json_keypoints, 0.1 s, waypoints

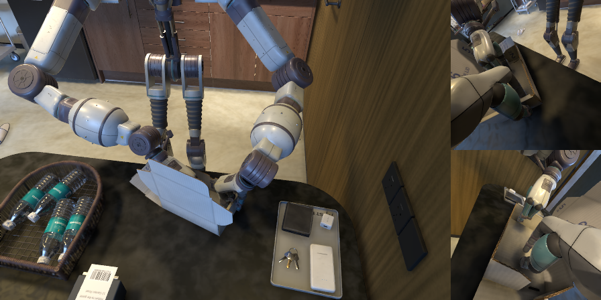R 596 164 26, 9 14 -99, 55 82 17, 3, tips 21 41 153, 24 75 155, 9 54 92. L 626 321 35, 6 14 -99, 36 92 15, 2, tips 20 -42 154, 24 -74 153, 9 -56 73. Base. Camera 1261 336 910, -72 -5 -70, -7 100 0
{"right": {"points": [584.6, 147.0, 144.7, 589.2, 154.9, 24.5, 601.9, 174.0, 28.5], "thumb": [21.4, 40.9, 152.9], "index": [23.7, 75.2, 155.0], "middle": [8.7, 54.0, 92.4]}, "left": {"points": [619.2, 304.3, 153.4, 630.4, 331.7, 36.6, 622.5, 311.1, 33.2], "thumb": [20.3, -42.3, 154.2], "index": [24.1, -74.4, 152.6], "middle": [8.6, -55.6, 72.9]}, "base": [0.0, 0.0, 0.000]}

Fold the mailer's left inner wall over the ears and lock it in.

{"right": {"points": [586.1, 147.9, 135.7, 588.4, 151.1, 14.5, 607.2, 179.2, 20.5], "thumb": [20.4, 29.9, 154.9], "index": [22.7, 79.2, 155.0], "middle": [8.7, 54.0, 92.2]}, "left": {"points": [620.0, 310.6, 134.8, 627.3, 335.2, 17.2, 619.9, 315.8, 14.5], "thumb": [22.3, -61.3, 148.2], "index": [24.1, -70.4, 151.6], "middle": [8.8, -56.1, 79.0]}, "base": [0.0, -0.1, -0.001]}
